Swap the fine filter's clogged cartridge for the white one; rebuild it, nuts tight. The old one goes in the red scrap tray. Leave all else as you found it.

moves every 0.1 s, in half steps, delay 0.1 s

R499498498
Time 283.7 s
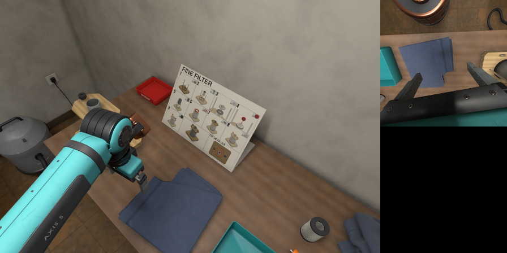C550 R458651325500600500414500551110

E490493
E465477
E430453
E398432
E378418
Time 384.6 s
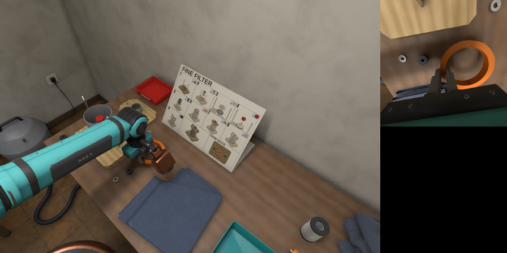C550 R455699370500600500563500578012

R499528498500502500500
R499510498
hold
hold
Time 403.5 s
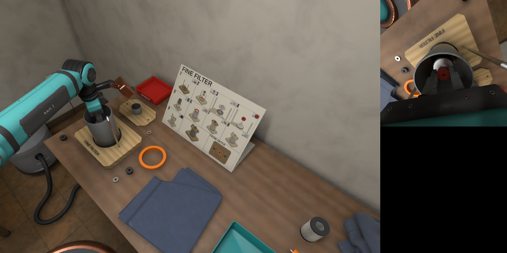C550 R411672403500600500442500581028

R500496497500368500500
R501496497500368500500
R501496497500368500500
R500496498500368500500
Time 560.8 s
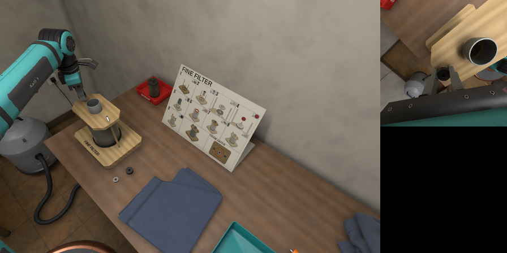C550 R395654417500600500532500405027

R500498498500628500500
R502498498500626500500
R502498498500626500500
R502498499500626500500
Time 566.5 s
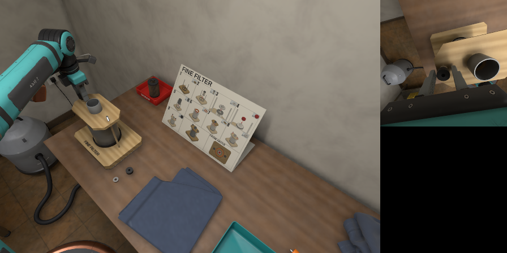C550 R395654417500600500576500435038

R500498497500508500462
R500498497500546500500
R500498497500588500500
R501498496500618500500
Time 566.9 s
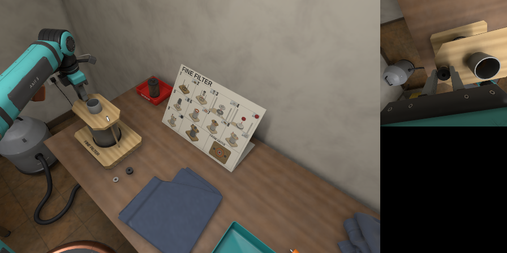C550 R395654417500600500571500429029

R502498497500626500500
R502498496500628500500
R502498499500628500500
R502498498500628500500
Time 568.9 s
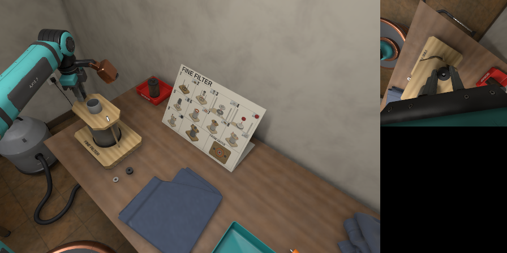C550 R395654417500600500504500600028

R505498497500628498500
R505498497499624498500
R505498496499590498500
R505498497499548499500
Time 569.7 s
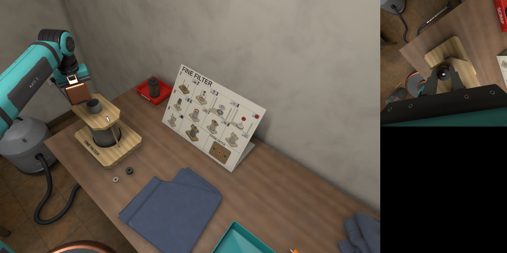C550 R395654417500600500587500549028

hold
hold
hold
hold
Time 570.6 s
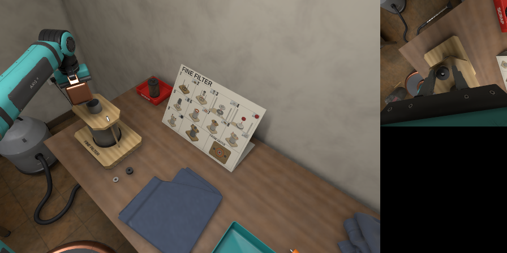C550 R395653417500600500586500550039

R528448445500478500500
R548466408500468500500
R562480380500460500500
R571490363500456500500
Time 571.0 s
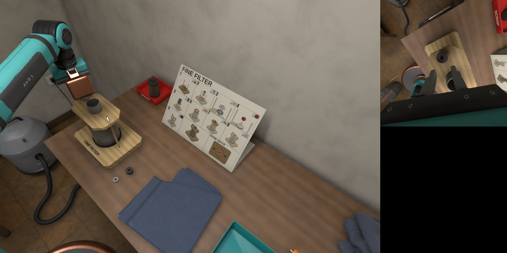C550 R400644409500600500580500561035

R574492360500454500500
R574498359500452500500
R575506360499452498500
R573524362499454498500
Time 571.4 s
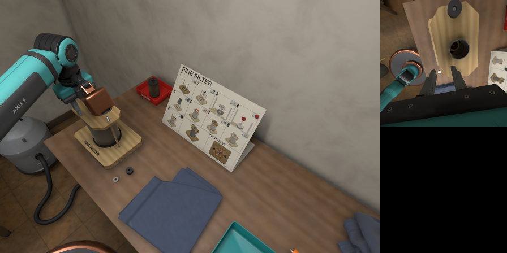C550 R413643384499600500559500581035

R568546371499454498500
R558580391499454498500
R545610413499452498500
R528636446499452498500
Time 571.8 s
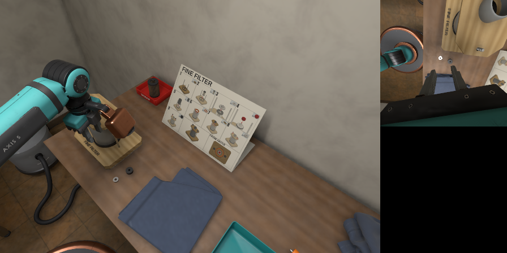C550 R425650361499600500533500594035

R515650471499452498500
R506656489500454498500
R502654496502456498500
R498638496502460498500
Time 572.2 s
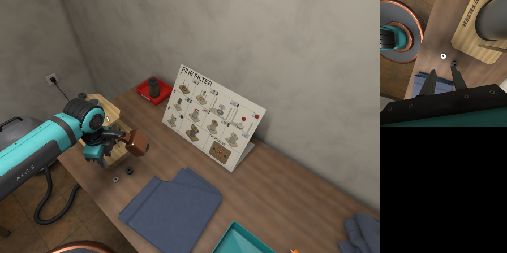C550 R429676355499600499503501600035

R498614498502466498500
R498580498500476498500
R500550498500484498500
R498526498
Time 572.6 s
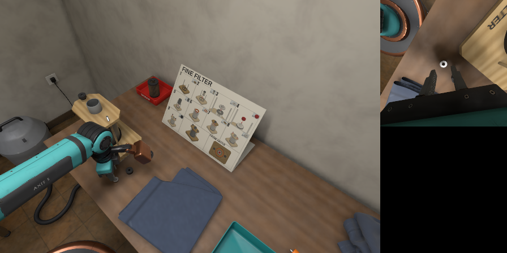C550 R429698354500600500481500598035

R498512498502496500500
R498506500502498500500
hold
hold
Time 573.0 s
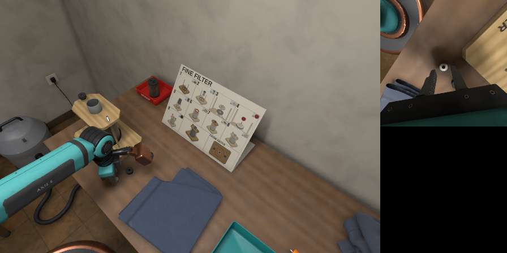C550 R429702354500600500477500597035

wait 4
R498498500
hold
hold
hold
R499512498
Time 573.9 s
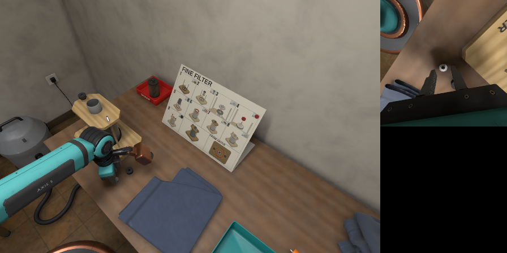C550 R429702354500600500477500597035

R499524498
R499532498
R498528500
R499518498
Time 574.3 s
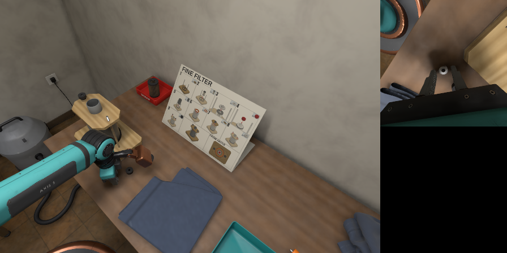C550 R428707354500600500477500597035

hold
hold
hold
R498498500500500500464
hold
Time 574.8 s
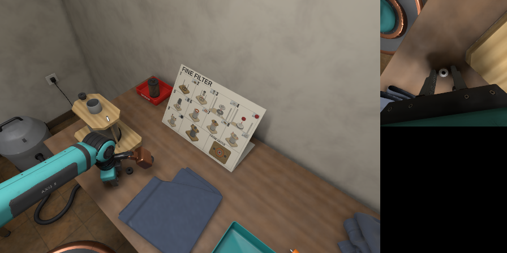C550 R428709354500600500477500597035

hold
hold
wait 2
R500470498500492500500
R500440498500480500500
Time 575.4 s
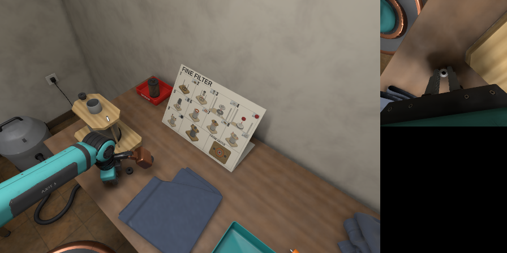C550 R428709354500600500477500597019

R500400500500462500500
R499376504500448500500
R499360515500438500500
R498354523500436500500
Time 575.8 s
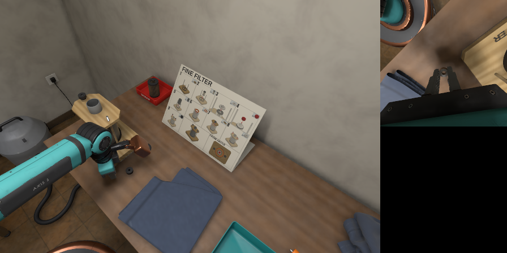C550 R428694355500600500458500591019

R497356540500434500500
R496362552500434500500
R495372571499432501500
R495380585499434501500
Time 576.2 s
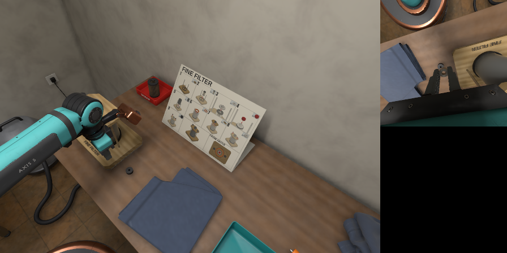C550 R428668361501600500425500566019

R495388597498434501500
R494396600501436502500
R495412589501444502500
R496430573501456502500
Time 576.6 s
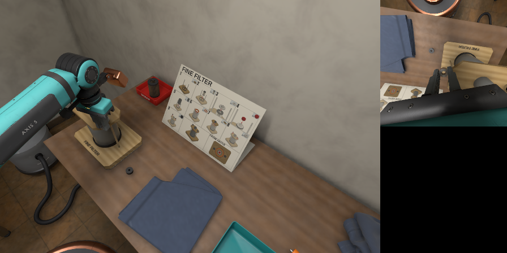C550 R427648377501600500405501530019

R497454550500470500500
R497470531500480500500
R498484516
R501490508502494500500
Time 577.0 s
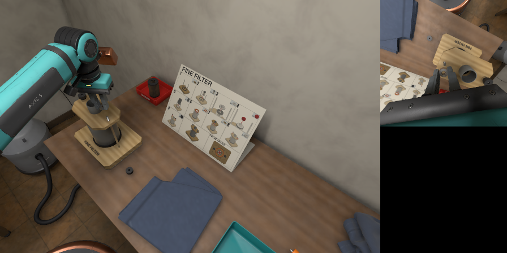C550 R427638388500600500400500508019

hold
hold
hold
hold
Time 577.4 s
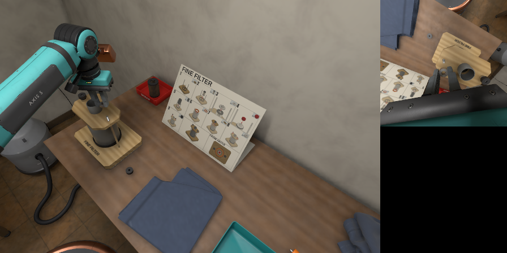C550 R427637389500600500400500505019

hold
R498524498
R498548496
R498568496
R500566496
R500552498
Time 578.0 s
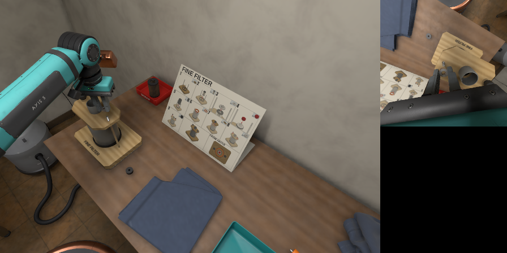C550 R426644389500600500400500505019

R500536498500500500500
R500524498
R500522498
R500522498
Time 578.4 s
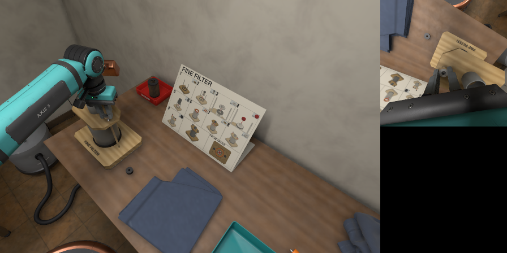C550 R427652389500600500400500505019

R498520498
R498512498
hold
hold
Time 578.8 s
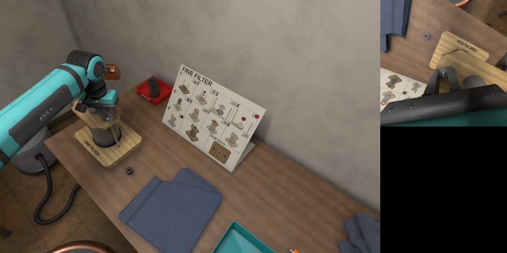C550 R426656389500600500400500505019

R500500498500500500515
hold
hold
hold
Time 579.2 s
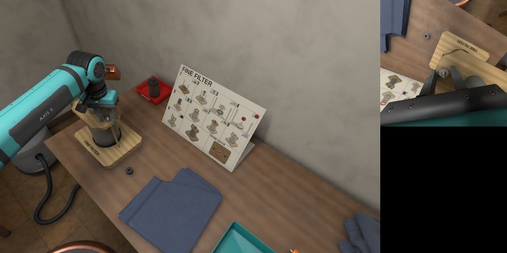C550 R426656389500600500400500505034

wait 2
R500468498500500500506
R502444494500498500500
R509434484500484500500
R518452465500464500500
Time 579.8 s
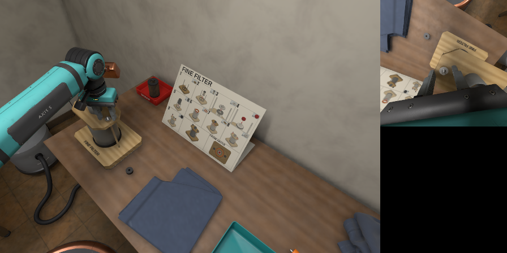C550 R427652389500600500400500505040

R531484443500432500500
R539512425500408500500
R545538418500392500500
R544554422500388500500
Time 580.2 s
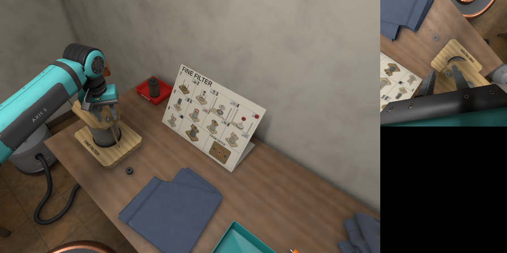C550 R431648380500600500405500470040

R538570432500384500500
R531584443500382500500
R522592456499390499500
R515590470497412499500
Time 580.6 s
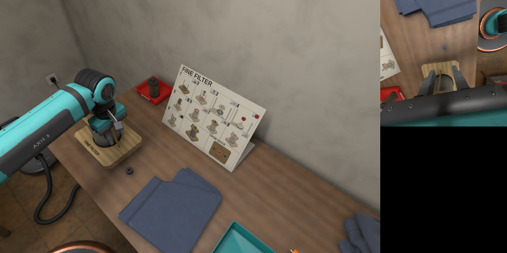C550 R438660368500600501449501414040

R508594482497442499500
R504610491498472500500
R501624494500490500500
R500620496
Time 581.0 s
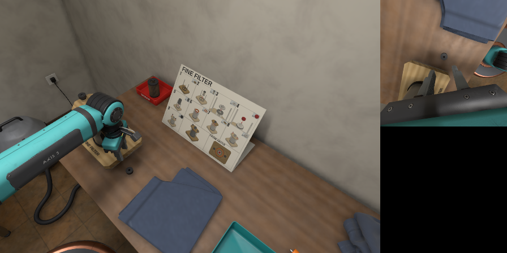C550 R441678364500600500490500401040

R498596498
R498566498
R498538498
R500520498
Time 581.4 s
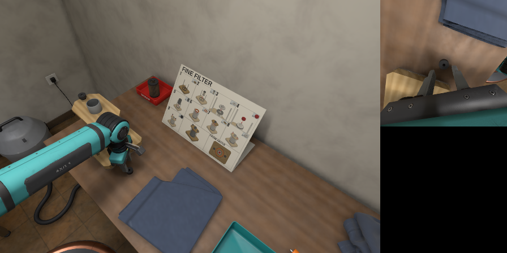C550 R441697364500600500490500400040

R500508498
hold
hold
hold
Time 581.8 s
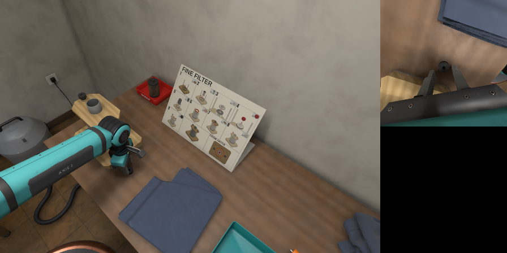C550 R441700364500600500490500400040

R502516498
R504534498
R504546498
R502540498
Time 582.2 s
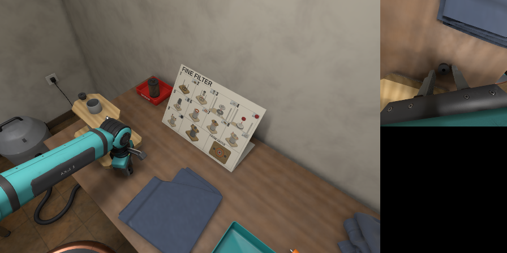C550 R441704363500600500490500400040

R500524498
R498510498
hold
hold
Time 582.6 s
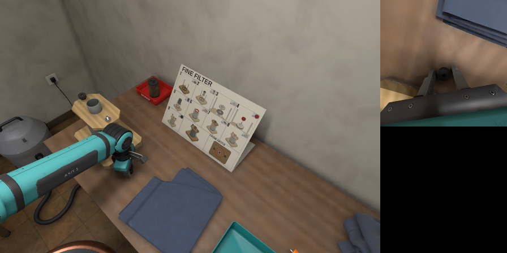C550 R441708363500600500490500400040

R500498498
R500498498500500500460
hold
hold
hold
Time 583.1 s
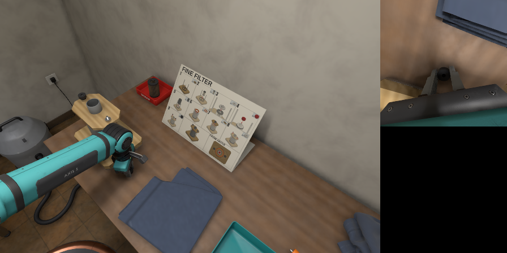C550 R441708363500600500490500400028

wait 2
R500472498500494500500
R500442500500486500500
R498402500500470500500
R496378502500458500500
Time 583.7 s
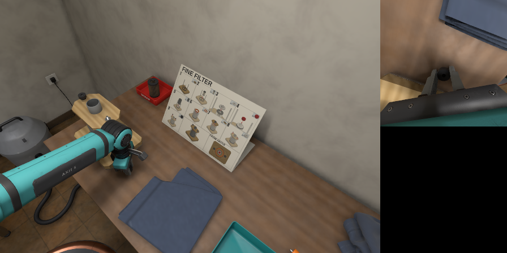C550 R441702363500600500496500400028

R494362508500450500500
R489358515500448500500
R482360528500446500500
R475362539500446500500
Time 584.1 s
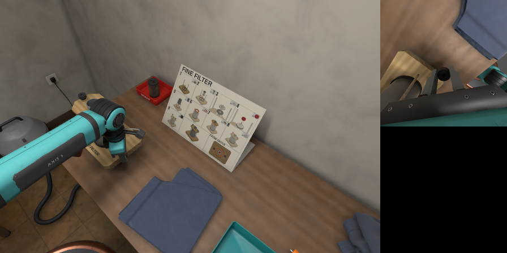C550 R440678365500600500526500403028

R469370551498446499500
R464376561498446499500
R459384571500446500500
R455392575500448500500
